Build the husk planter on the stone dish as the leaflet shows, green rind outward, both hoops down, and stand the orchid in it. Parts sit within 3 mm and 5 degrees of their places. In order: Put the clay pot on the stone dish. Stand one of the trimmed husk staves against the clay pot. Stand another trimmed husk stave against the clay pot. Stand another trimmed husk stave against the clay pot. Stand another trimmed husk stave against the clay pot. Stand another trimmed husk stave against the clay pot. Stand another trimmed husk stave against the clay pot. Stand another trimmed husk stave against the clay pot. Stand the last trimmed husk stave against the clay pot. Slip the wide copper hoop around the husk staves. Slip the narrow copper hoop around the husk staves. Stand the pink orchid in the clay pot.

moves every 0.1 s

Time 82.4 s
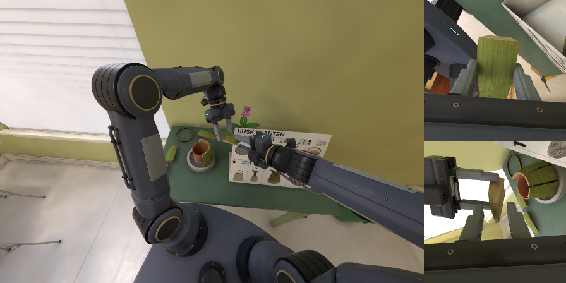C552 R522601331443545569528590466032e579528232 L513610341523583450582511557048e460534309

hold
hold
hold
R500499499500500500468
hold
hold
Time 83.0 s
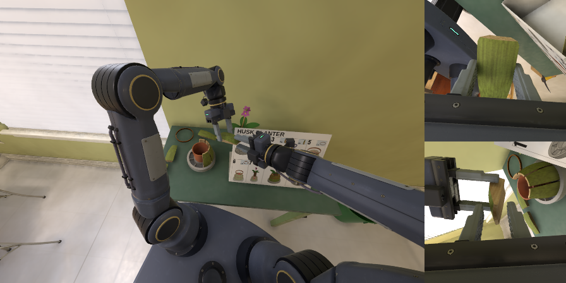C552 R522601331443545569528590466032e579528233 L513610341523583450582511557048e460534309

hold
hold
hold
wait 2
L500499499500500500516
hold
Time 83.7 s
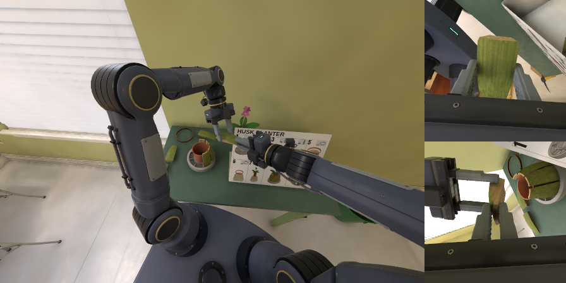C552 R522601331443545569528590465010e579528233 L513610341524583450582511557048e460534309

hold
hold
hold
hold
R500499498 L499497500
R502498496 L498494503
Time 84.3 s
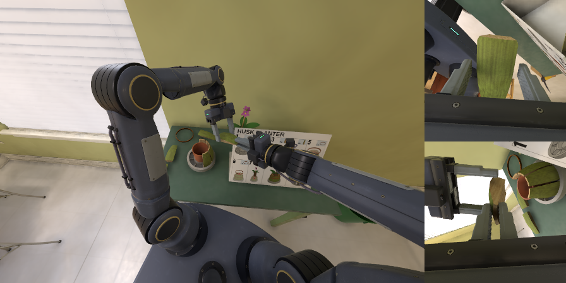C552 R522601331443545569528589466010e579528232 L513609342524583450582511557064e460534309

R505495493 L494487506
R508492490 L490480510500501500500
R507487489 L482477511502502500500
R504481490499500500500 L472479508504503500500
R497479497497500498500 L462485502506505499500
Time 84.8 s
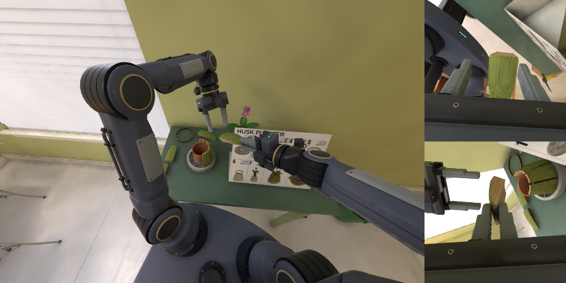C552 R525595327443545568529589465010e580529223 L503600347522585452583509555064e456533307

R487482508495500496500 L456493495507507499500
R478487517493501495500 L452498492508508499500
R471494523492501494500 L452500492508508500500
R468498526491502493500e478492538 L453500491508508500500
R464501530489502492500e464492543 L451502490508508500500
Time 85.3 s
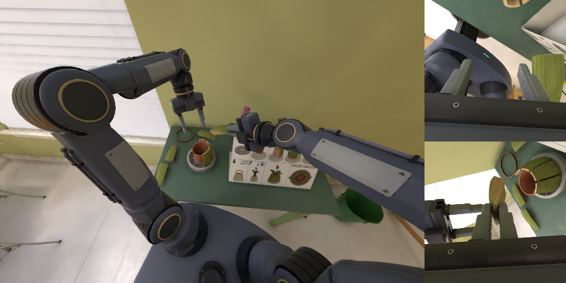C552 R512591338449561561537579452010e576527234 L479599343518591462590500543064e443530295

R460502531489502491500 L449505490509509500500
R459503533488503491500 L451513491509510500500
R458502534488503490500 L455523492509510501500
R459502534488502490500 L463535493509510501500
R458502535488502491500 L469544494510510502500
